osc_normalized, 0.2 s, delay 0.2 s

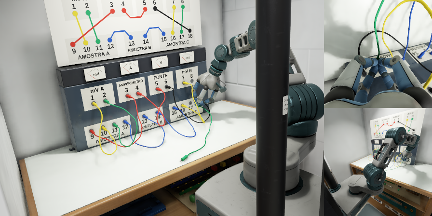R 628 -230 93, 45 27 -85, 64 57 51, 4, tips 0 -13 157, 13 0 157, 0 10 156, -9 0 157. Base. Camera -341 549 441, 83 -49 -28, -53 -84 -10

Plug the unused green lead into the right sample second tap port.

[0.041, 0.001, -0.001, 0.000, 0.000, 0.000, 1.00, 0.000, 0.000, 0.000, 0.000, 0.000, 0.000, 0.000, 0.000, 0.000, 0.000, 0.000, 0.000, 0.000, 0.000, 0.000]
